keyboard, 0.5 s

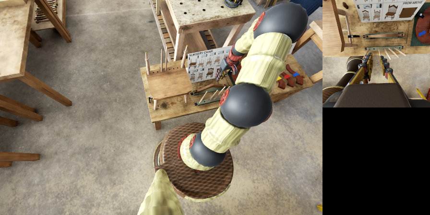R 426 867 568, -1 100 0, 97 1 23, 24. Base. Camera 1236, 0 93 36, 100 0 0

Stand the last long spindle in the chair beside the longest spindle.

> d70 f46 s15
